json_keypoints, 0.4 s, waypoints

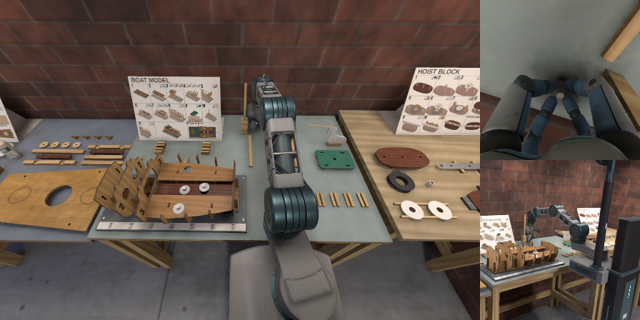R 808 77 -12, 26 0 -97, 38 92 10, 21, tips 0 -20 157, 21 0 158, 0 20 157, -20 0 157. Base. Head 0 52. Camera 16 163 666, 62 0 -78, 0 -100 0
{"arm": {"points": [777.3, 77.0, 104.4, 800.6, 57.7, -13.5, 816.2, 95.5, -9.5], "thumb": [0.0, -20.0, 157.5], "index": [20.8, 0.0, 157.7], "middle": [0.0, 20.1, 157.3], "ring": [-20.2, 0.0, 157.3]}, "base": [0.0, 0.0, 0.000], "head": [0.001, 0.899]}

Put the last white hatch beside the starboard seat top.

{"arm": {"points": [777.4, 77.1, 104.1, 803.3, 64.0, -13.1, 813.8, 89.2, -10.4], "thumb": [0.0, -13.4, 157.6], "index": [14.9, 0.0, 157.7], "middle": [0.0, 14.2, 157.4], "ring": [-15.2, 0.0, 157.3]}, "base": [0.1, 0.0, 0.000]}
